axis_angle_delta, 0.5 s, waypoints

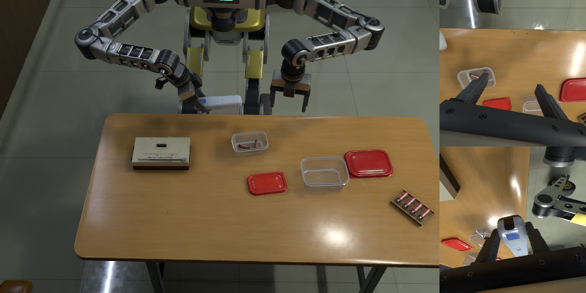R 359 -42 626, -9 46 -88, -98 -19 0, 48. L 399 234 678, 0 0 -100, 15 99 0, 88. Base. Camera 1466 127 1755, -63 -7 -77, -9 100 -1

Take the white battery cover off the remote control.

right position: 0.1 0.0 0.0; rotation: 0.95 0.31 0.00 0.1; gripper: 3.8
left position: 0.0 0.0 0.0
base: 4.2 -0.2 -4.2
